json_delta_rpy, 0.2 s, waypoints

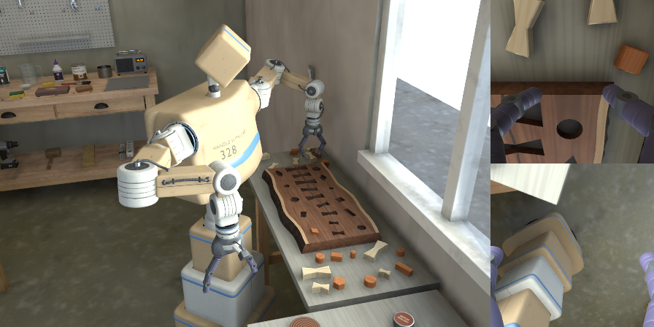R 301 -400 168, 0 0 -100, -50 -87 0, 126, tips 0 -74 146, 0 74 147. L 132 589 83, 0 -1 -100, 72 69 -1, 58, tips 0 37 146, 0 -37 147. Base. Camera 840 -1201 996, -46 77 -45, 87 50 -4

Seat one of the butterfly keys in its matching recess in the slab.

{"right": {"position": {"x": 0.2, "y": 0.1, "z": 0.2}, "rotation": {"roll": 0.1, "pitch": 0.0, "yaw": 0.0}, "thumb": {"thumb_x": 0.0, "thumb_y": 0.1, "thumb_z": 0.1}, "index": {"index_x": 0.0, "index_y": -0.2, "index_z": 0.1}}, "left": {"position": {"x": -21.8, "y": 52.7, "z": -0.4}, "rotation": {"roll": 0.7, "pitch": -0.1, "yaw": 6.5}, "thumb": {"thumb_x": 0.0, "thumb_y": 0.1, "thumb_z": 0.0}, "index": {"index_x": 0.0, "index_y": -0.1, "index_z": -0.1}}, "base": {"forward": 0.1, "left": 0.1, "turn_left": 0.0}}
